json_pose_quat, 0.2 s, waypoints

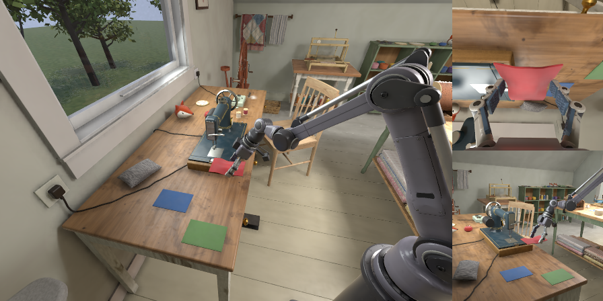R 567 105 99, 33 32 -89, -71 70 0, 85. Camera 73 434 640, 67 -42 -61, -53 -85 0
{"arm": {"position": [0.567, 0.105, 0.099], "rotation": [0.220, -0.374, 0.897, 0.089], "gripper": 0.085}}

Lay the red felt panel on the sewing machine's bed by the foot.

{"arm": {"position": [0.602, 0.063, 0.096], "rotation": [0.214, -0.375, 0.898, 0.085]}}
